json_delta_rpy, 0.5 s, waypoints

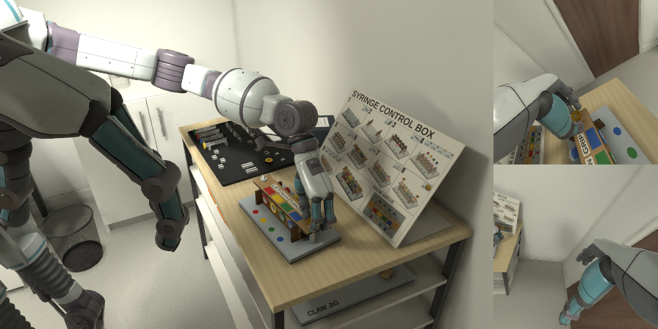R 591 -364 534, 0 0 -100, 100 0 0, 119, tips 21 -14 152, 30 130 154, 6 130 155. L 783 133 101, -1 0 -100, -55 84 1, 27, tips 21 -34 153, 34 -81 155, 9 -82 155. Base. Camera 770 -581 729, -16 82 -54, 99 15 -7

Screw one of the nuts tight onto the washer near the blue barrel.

{"right": {"position": {"x": 0.0, "y": 0.2, "z": -0.2}, "rotation": {"roll": -0.1, "pitch": 0.1, "yaw": 0.0}, "thumb": {"thumb_x": 0.0, "thumb_y": 0.1, "thumb_z": 0.0}}, "left": {"position": {"x": 0.0, "y": -1.1, "z": -0.6}, "rotation": {"roll": -0.6, "pitch": -0.2, "yaw": 46.0}, "grip": 0.22, "thumb": {"thumb_x": 0.1, "thumb_y": 0.2, "thumb_z": 0.0}, "index": {"index_x": 0.0, "index_y": -0.1, "index_z": 0.0}, "middle": {"middle_x": 0.0, "middle_y": 0.6, "middle_z": -0.6}}, "base": {"forward": 0.0, "left": 0.1, "turn_left": 0.0}}
